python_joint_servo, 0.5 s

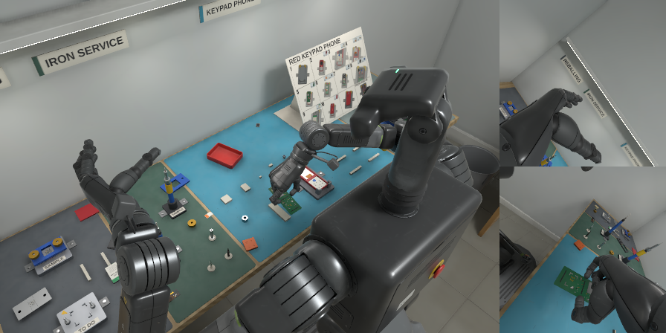R joints 52 46 -61 118 82 -66 -28, 353 -83 855, -1 1 -100, 3 100 1, 23, tips 16 20 107, 17 72 108, 6 45 63, -10 42 56, -22 41 51. L joints 20 55 47 141 68 -74 113, 361 341 1299, 70 -71 7, -72 -70 0, 96, tips 15 12 123, 21 -106 124, 4 -106 125, -13 -107 122, -28 -104 102. Torso joints 276. Base. Camera -148 469 1743, 54 -45 -71, -63 -78 1
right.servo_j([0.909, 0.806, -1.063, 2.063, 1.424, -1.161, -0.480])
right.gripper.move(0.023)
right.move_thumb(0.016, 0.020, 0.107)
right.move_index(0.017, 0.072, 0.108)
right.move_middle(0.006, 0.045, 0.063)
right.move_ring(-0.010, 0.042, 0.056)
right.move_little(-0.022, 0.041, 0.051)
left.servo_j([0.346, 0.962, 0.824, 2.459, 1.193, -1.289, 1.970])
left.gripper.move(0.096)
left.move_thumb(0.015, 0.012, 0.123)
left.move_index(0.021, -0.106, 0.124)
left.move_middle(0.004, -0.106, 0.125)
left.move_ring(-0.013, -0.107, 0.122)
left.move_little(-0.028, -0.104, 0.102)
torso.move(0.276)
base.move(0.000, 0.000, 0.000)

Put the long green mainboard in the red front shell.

right.servo_j([0.872, 1.009, -0.934, 1.794, 1.830, -1.307, -0.964])
right.gripper.move(0.008)
right.move_thumb(0.016, 0.025, 0.106)
right.move_index(0.018, 0.066, 0.106)
right.move_ring(-0.010, 0.043, 0.056)
right.move_little(-0.022, 0.042, 0.051)
